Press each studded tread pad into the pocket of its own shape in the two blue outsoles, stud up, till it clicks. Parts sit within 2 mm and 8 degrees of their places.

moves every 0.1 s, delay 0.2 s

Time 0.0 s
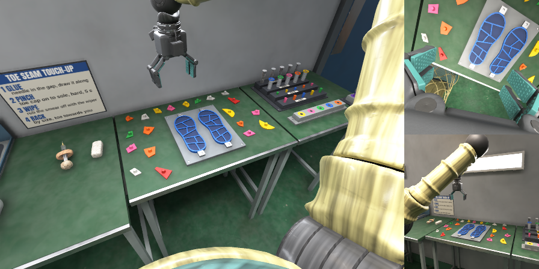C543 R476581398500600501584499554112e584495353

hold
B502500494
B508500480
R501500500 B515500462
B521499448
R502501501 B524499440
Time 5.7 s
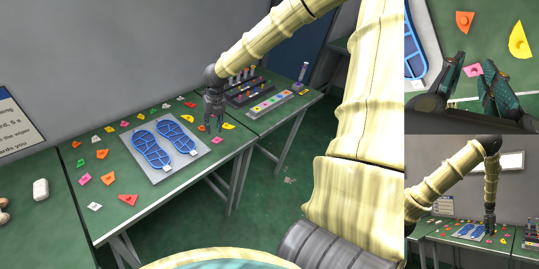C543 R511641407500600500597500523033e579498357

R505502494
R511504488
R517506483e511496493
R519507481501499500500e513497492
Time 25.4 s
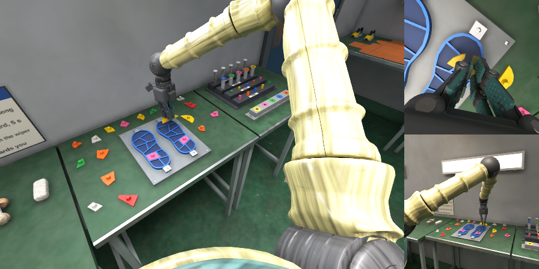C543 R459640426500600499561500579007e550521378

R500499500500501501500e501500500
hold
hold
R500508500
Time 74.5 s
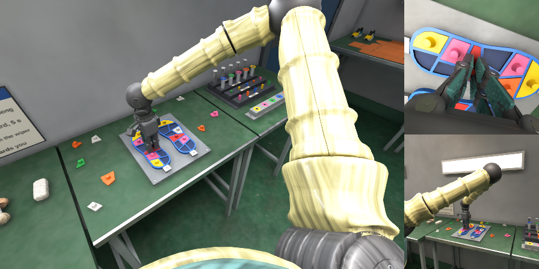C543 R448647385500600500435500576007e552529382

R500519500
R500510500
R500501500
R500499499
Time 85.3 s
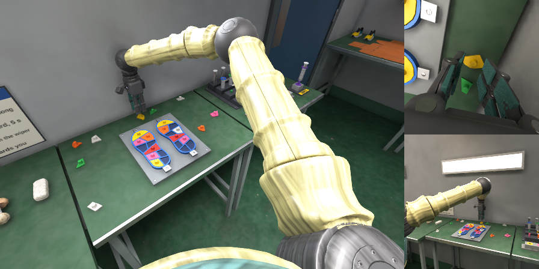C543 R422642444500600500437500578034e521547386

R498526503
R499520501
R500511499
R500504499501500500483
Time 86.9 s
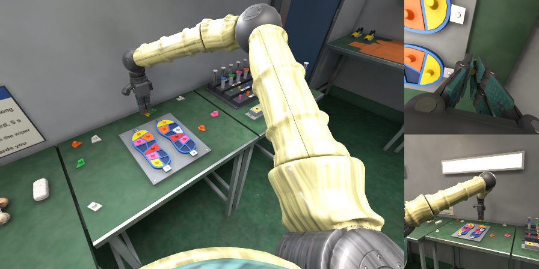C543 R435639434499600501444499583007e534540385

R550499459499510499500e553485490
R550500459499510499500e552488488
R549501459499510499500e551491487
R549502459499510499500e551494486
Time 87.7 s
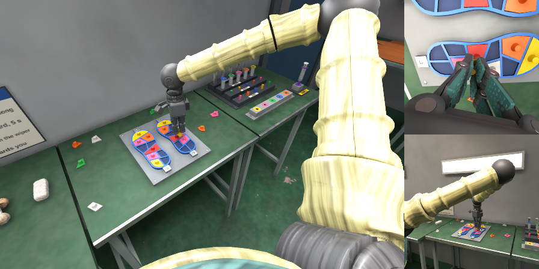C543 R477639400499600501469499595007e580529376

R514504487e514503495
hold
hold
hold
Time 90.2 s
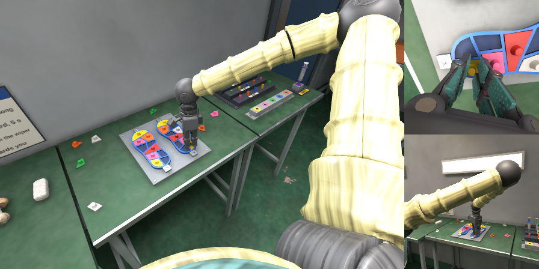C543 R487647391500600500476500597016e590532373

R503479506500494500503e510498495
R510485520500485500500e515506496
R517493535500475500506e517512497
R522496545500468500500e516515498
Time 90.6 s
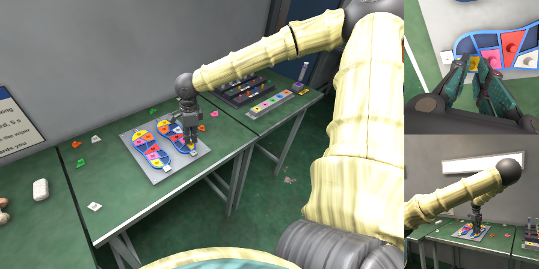C543 R487641392500600500473500596016e593531371

R523497549500464500504e514515499
R524497549500463500500e513515499
R524499550500462501503
R525501552501462501500
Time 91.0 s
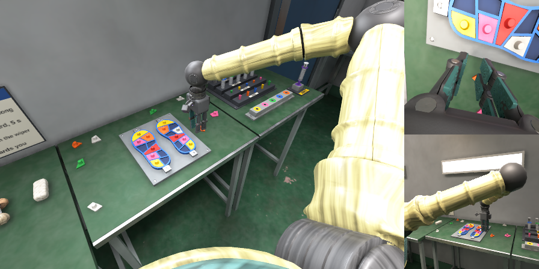C543 R496639410500600500434500576026e600537370

R525503553501462500503
R524504551501462500500
R522506547501464500500e497514506
R518506538501471500500
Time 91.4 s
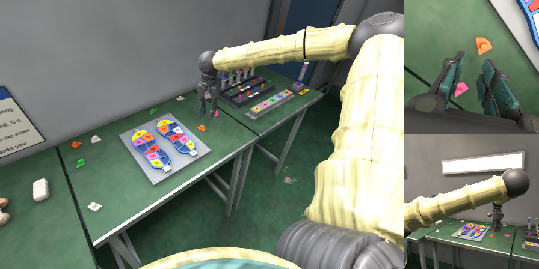C543 R507639432500600499404500529032e602542371

R513506527501480500500
R505502513501490500500
hold
hold
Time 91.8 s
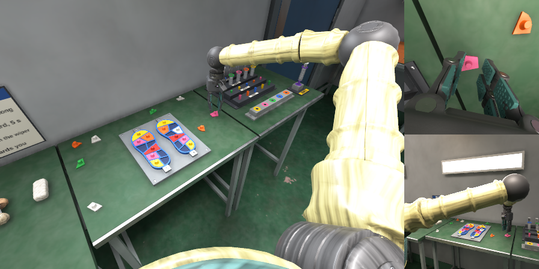C543 R515642449500600499401500487032e600547373

R499500499501500500500
R500500499
hold
R500502500500500500485
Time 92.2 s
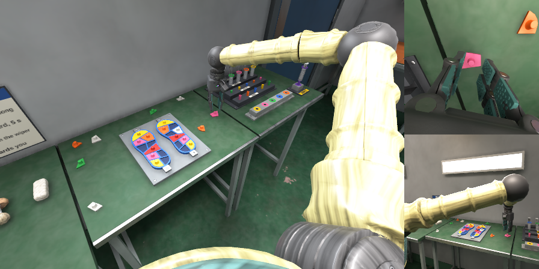C543 R515642450500600500401500484032e600547374

R499513501
R499522501
R499523501
R499517500
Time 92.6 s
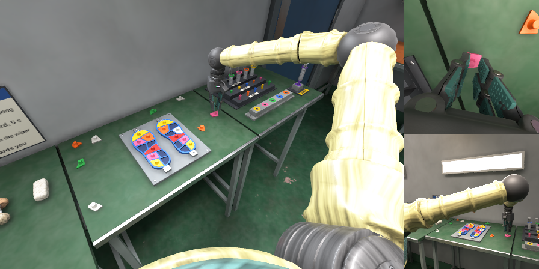C543 R515645450500600500401500484017e599548374

R499509499
R499504499501500500483
hold
hold
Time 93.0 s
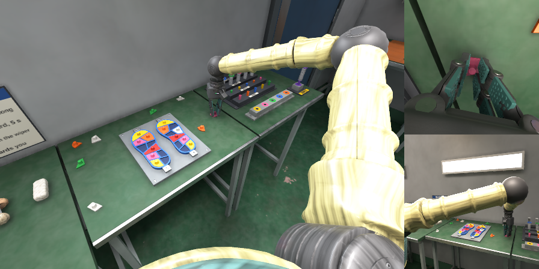C543 R515652450500600500401500484017e597549376

hold
R499497499e503502499
R498482498e505498497
R495468496500504500500
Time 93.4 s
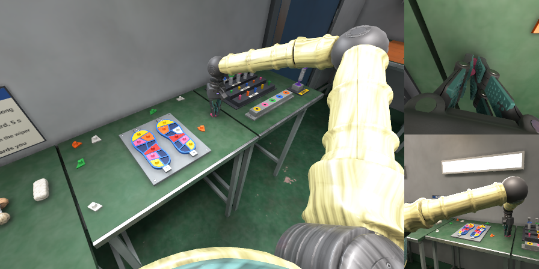C543 R515652450500600500401500484008e597549376

R488467492500516500500
R482475489499528499500
R476486487499538499500e488487502
R473493485500543500500e486488503
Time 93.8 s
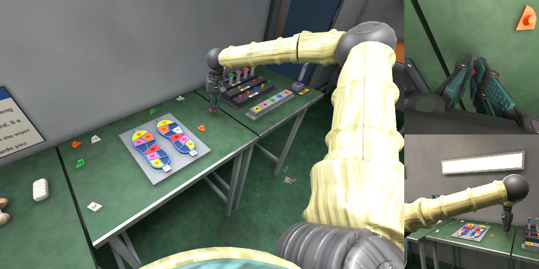C543 R513642449500600501400500494007e598546374

R474497484500545500500e484487503
R473496484500546500500e482485503
R472497483499547499500e480485503
R472497484499547500500e479485503
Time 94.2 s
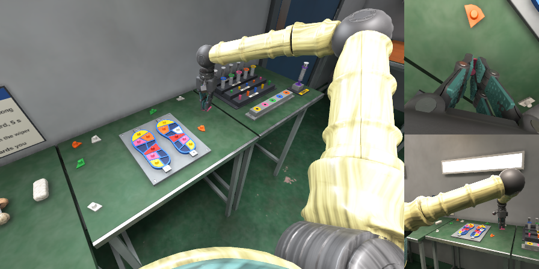C543 R502638443500600500415500552007e593540375

R473499484500546500500e478484502
R473500484500546500500e477484502
R473500483500547499500e476483501
R472500483500548499500e472482501
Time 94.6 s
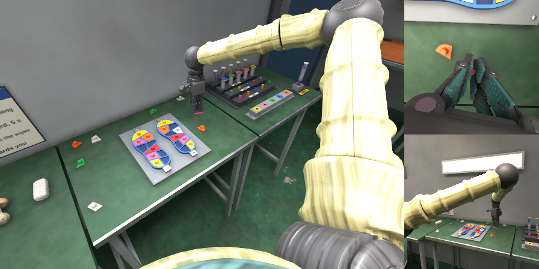C543 R491638436500600500468500595007e584533376

R471501483500548500500e470481500
R471502483500548500500e468481499
R472503483500549500500e467481498
R472504483500548500500e466482497
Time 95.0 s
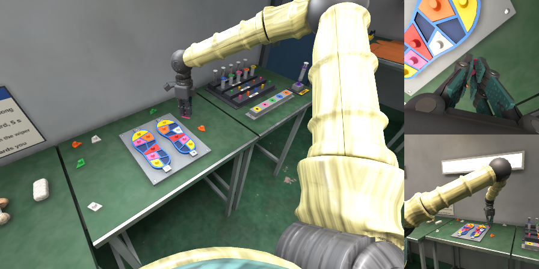C543 R479638429500600500537500593007e572525376

R476504486500540500500e470485497
R482503490500530500500
R491502495500517500500
R497501497499507500500
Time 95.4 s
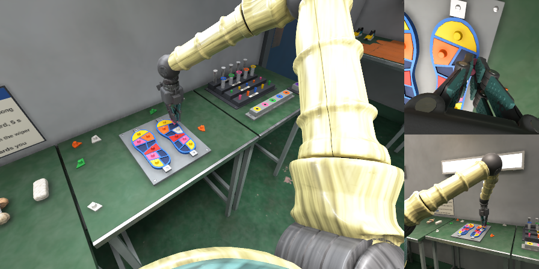C543 R468640422500600500587500550007e557518375

hold
hold
R500508500
R500516500
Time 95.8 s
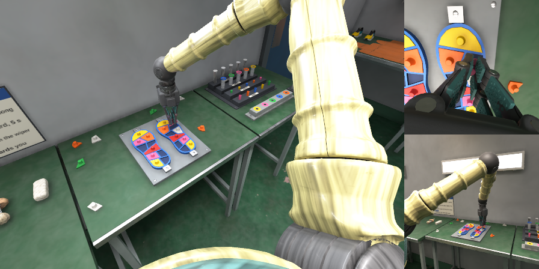C543 R465641421500600500594500535007e553516375

R500516501501499500500
R500511500501498500500
R500507499500501500500
R500507499500504500500e500505503
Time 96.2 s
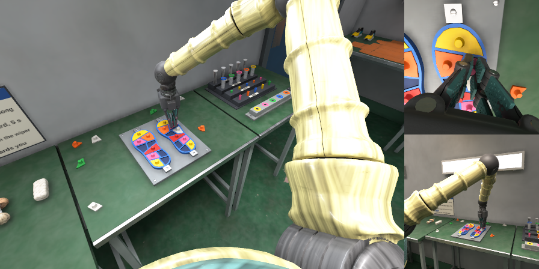C543 R465646421500600500593500536007e552518376

R499512500500502500500
R500516500500499500500
R499517500
R500515500
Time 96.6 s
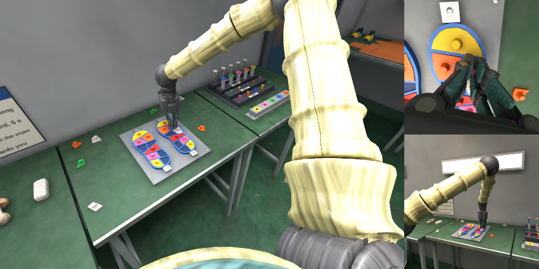C543 R465648421500600500594500534007e551520377

R500508500
R500500500499499500500
R499498500
hold
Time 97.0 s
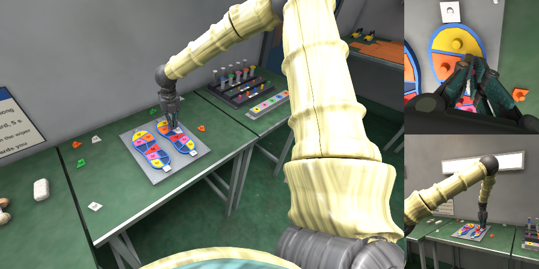C543 R465648422500600501594500534007e551519377

hold
R499498499500499500510
R499498499500499500509
hold
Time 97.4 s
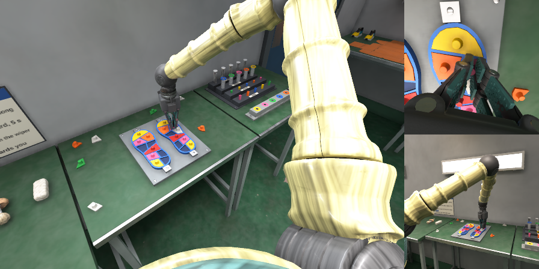C543 R465648421500600500594500535007e551519377

hold
R500494500
R500483500e508495496
R493479506500499500504
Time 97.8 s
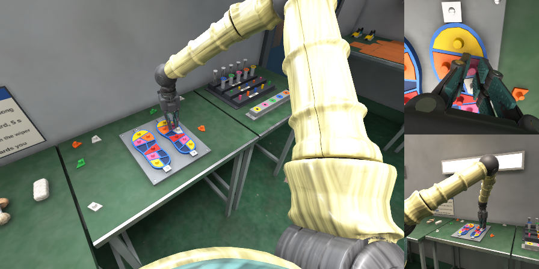C543 R465647421500600500594500535016e551519377

R483484518500497500500
R470492532500496500506
R461497542500495500500e464523513
R457499546500494501505e459529514
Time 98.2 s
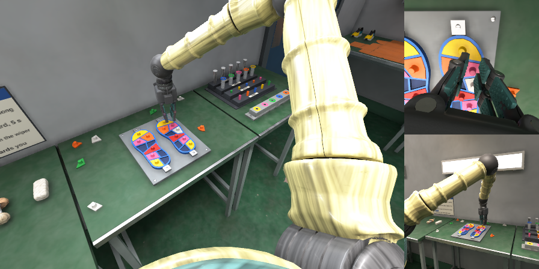C543 R460639427500600500593500538024e550518376

R457503547500493501500e454534513
R461506542501494501503e456533510
R469508532501496500500e464528506
R481505520501497500500
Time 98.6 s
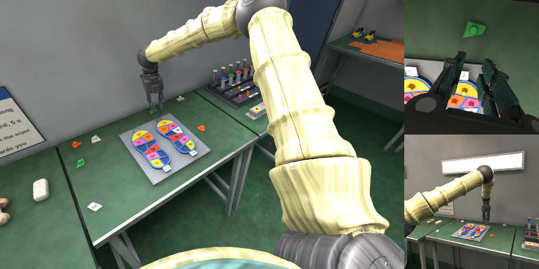C543 R443640446500600499589500546033e533530381

R492502508
hold
hold
hold
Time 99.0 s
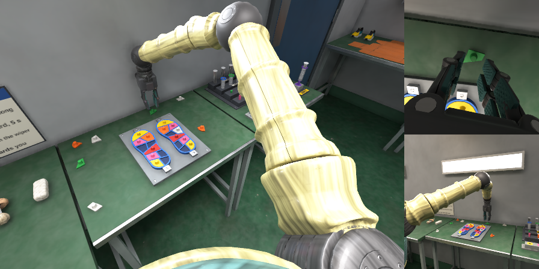C543 R436642453501600499587500549034e522539383

R499512504501500500483
R498522508
R498525506
R499520502
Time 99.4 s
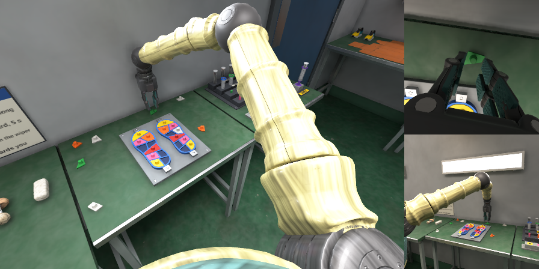C543 R436645455500600500587500549020e521539384

R500511499
R500505499
hold
hold
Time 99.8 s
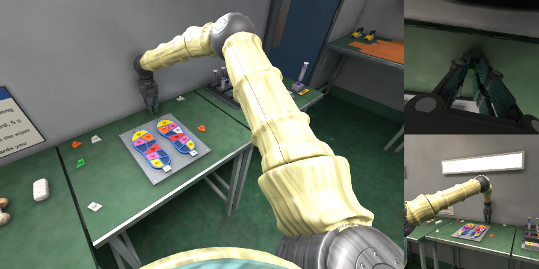C543 R436652456500600500587500549017e518544385

R499501499500500500483
hold
hold
hold
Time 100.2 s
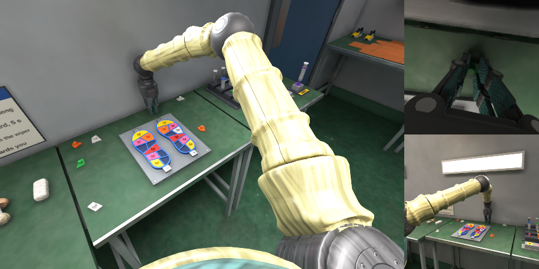C543 R435652456500600500587499549014e518544385

R500499499
R500485498e507494499
R501469494
R503465482
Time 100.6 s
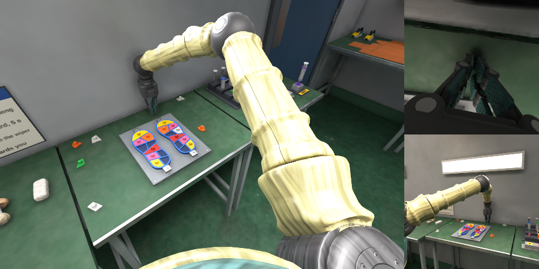C543 R436652455501600500587499549007e518544384

R505472468
R507484455499499500500
R507491448e523471491
R508496445499499499500e522474491
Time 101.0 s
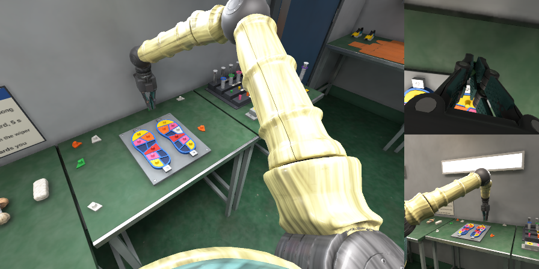C543 R437639446500600501587500549007e524533382

R509498444e518475490
R508500443499499500500e515476489
R508501443499499500500e512478489
R509503444499499499500e509479489
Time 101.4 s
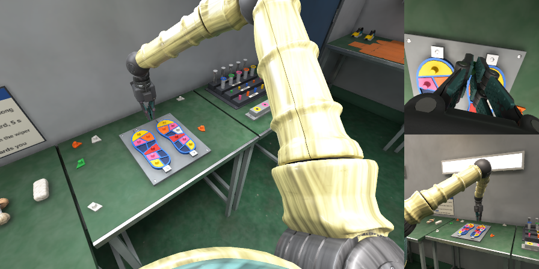C543 R440638422500600501586500550007e533521378

R509505446e505482490
R506506456499499500500e502487492
R504506468e500492495
R502504483e500497498
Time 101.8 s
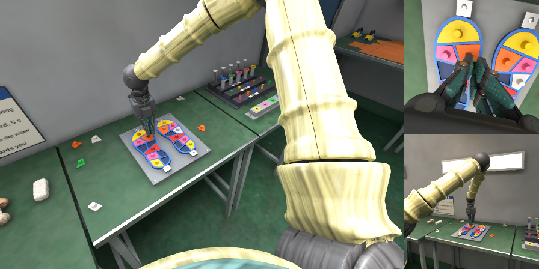C543 R444639399500600500586500552007e537512373

R501502494
hold
hold
R500509500
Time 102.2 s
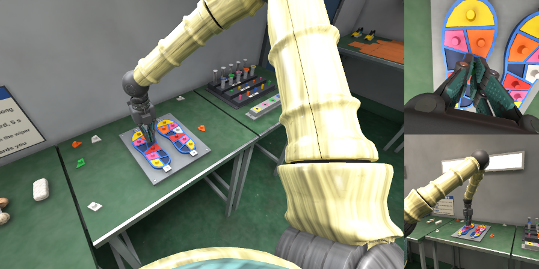C543 R445640393500600500585500552007e537509371

R500517500
R500517501500499500500
R499510501501498500500
R500506499501501500500e497504502
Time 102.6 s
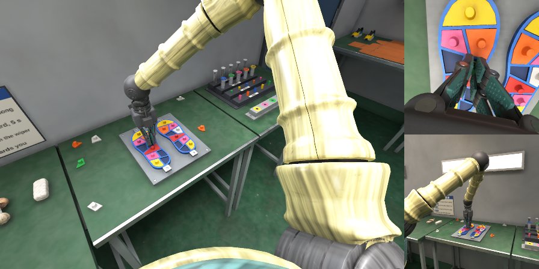C543 R445645393500600499585500552007e536511372

R500507499500504500500
R499511501499502500500
R499516501500499500500
R499518500
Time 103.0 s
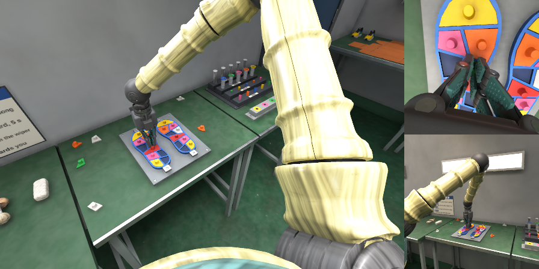C543 R445647393500600500586500551007e535512373

R499515500
R500508500
R500500500
R499498500
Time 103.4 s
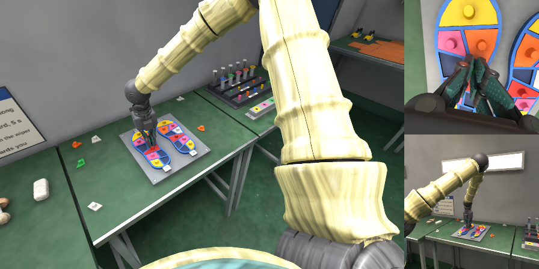C543 R445647394500600500586500551007e534512374

R499498500
R499498500500499500500
hold
R499498500500499500510
R499498500500499500509
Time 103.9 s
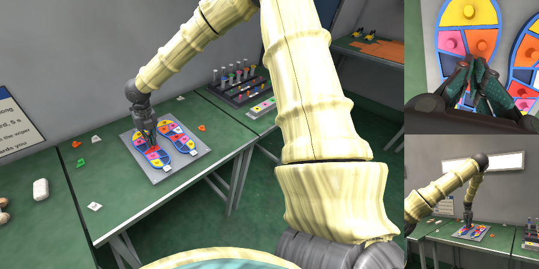C543 R445647393500600500586500552007e534512373

hold
hold
R500498500
R500489499e506497499
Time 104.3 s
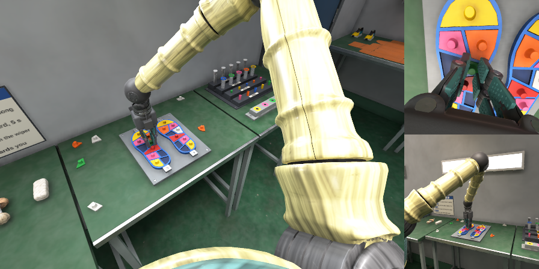C543 R445647393500600500585500552016e534512373

R497480499500500500503e507494497
R483482499500497500500e494497498
R466489500500494500500e477503500
R450495501500492500500e463510502
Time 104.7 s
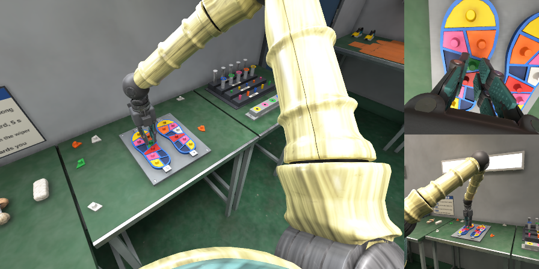C543 R444641393500600500585500553019e536510372

R442496501500490500505e456514502
R438496500500489500500e452517501
R438497499500490500500e452519500
R438499500500490501503e452521498
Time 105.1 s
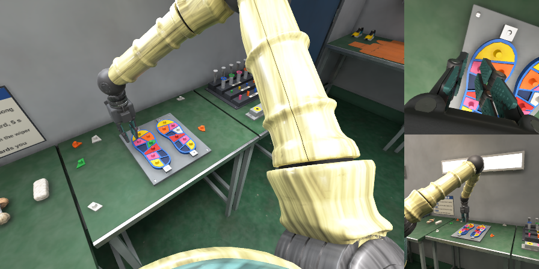C543 R422639394500600500577500563024e522514372

R438500500500489501506e452523496
R438501500501489501500e451525494
R438503501501490501500e450527492
R438505501500490501500e450531490
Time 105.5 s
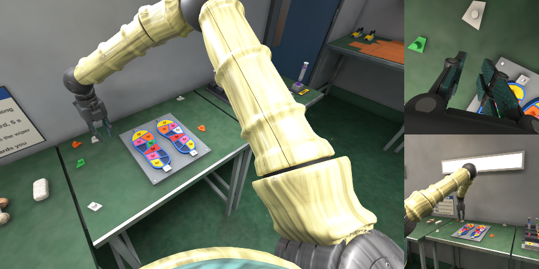C543 R396638394501600499567500575030e501523371

R440506500500490501504e451533488
R451506500501491501500e459529488
R465505501501494501500
R482502501501497501500
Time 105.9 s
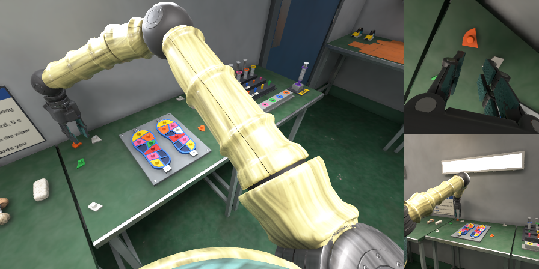C543 R370640394501600499555500584034e480536367

hold
hold
R500500500
R499502501500500500483
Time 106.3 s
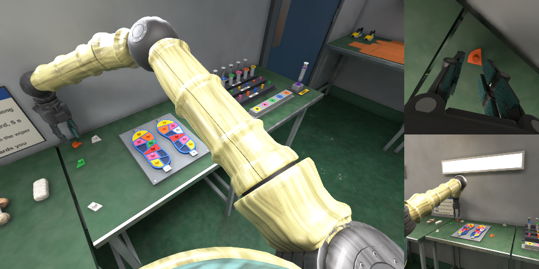C543 R363641394501600500551500586034e471542364

R498512505
R498522508
R498524506
R499519503
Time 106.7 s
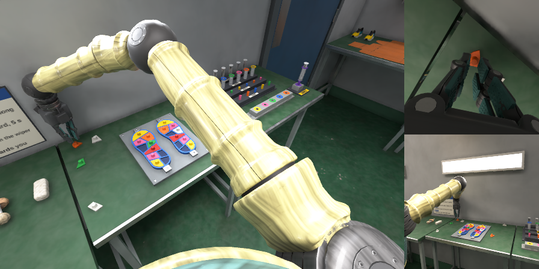C543 R363645396501600500551500586017e471544364

R500511500
R501506499501500501483
hold
R500500500500500500500
